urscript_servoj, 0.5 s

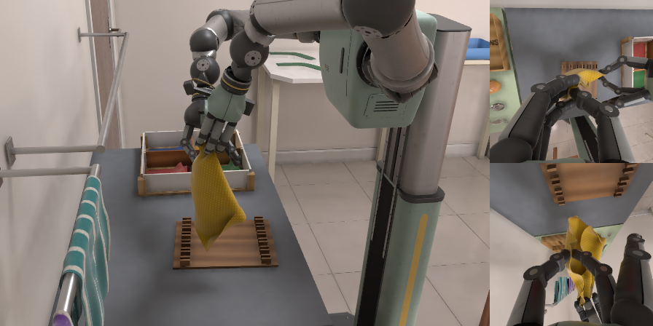R joints 81 37 -86 118 -49 -5 -6, 471 61 249, 11 67 -74, -99 15 -1, 0, tips 0 -10 146, 23 89 140, 0 6 148, -23 89 140. L joints 139 50 -124 137 -59 7 -103, 459 172 337, 32 -19 -93, -18 -97 14, 0, tips 0 6 143, 23 3 145, 0 -11 149, -23 2 145. Torso joints 800. Base. Camera 552 1204 800, -15 -89 -44, -99 15 3
servoj([1.4173, 0.6475, -1.4991, 2.0585, -0.8635, -0.0896, -0.0967]) # right
rq_move(255) # right
set_thumb([0.000, -0.010, 0.146]) # right
set_index([0.023, 0.089, 0.140]) # right
set_middle([0.000, 0.006, 0.148]) # right
set_ring([-0.023, 0.089, 0.140]) # right
servoj([2.4237, 0.8657, -2.1591, 2.3830, -1.0242, 0.1235, -1.8054]) # left
rq_move(255) # left
set_thumb([0.000, 0.006, 0.143]) # left
set_index([0.023, 0.003, 0.145]) # left
set_middle([0.000, -0.011, 0.149]) # left
set_ring([-0.023, 0.002, 0.145]) # left
set_torso([0.800])
set_base([0.000, 0.000, 0.0000])

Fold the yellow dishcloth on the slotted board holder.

servoj([1.5762, 0.5343, -1.4978, 1.9902, -1.0861, 0.0379, -0.0184]) # right
set_thumb([0.000, 0.002, 0.141]) # right
set_middle([0.000, -0.012, 0.140]) # right
servoj([2.3899, 0.9604, -2.1835, 2.3414, -0.9861, 0.1796, -1.9103]) # left
set_thumb([0.000, 0.001, 0.141]) # left
set_middle([0.000, -0.001, 0.145]) # left
set_ring([-0.023, 0.003, 0.145]) # left
set_base([0.000, 0.000, -0.0002])
